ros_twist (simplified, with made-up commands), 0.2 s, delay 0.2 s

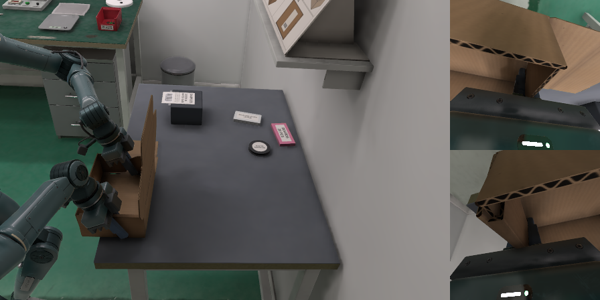R 479 -99 843, 46 1 -89, 1 100 2, 13. L 474 128 838, 42 -1 -91, 1 100 0, 3. Base. Camera 637 -713 1605, 9 77 -63, 100 -6 8

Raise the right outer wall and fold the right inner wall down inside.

right_twist: {linear: {x: 0.003, y: -0.001, z: -0.002}, angular: {x: -0.01, y: -0.01, z: 0.00}}
right_gripper: {position: 0.010}
left_twist: {linear: {x: 0.001, y: -0.002, z: 0.025}, angular: {x: -0.01, y: 0.00, z: 0.01}}
left_gripper: {position: 0.014}
cmd_vel: {linear: {x: 0.000, y: 0.000}, angular: {z: 0.00}}
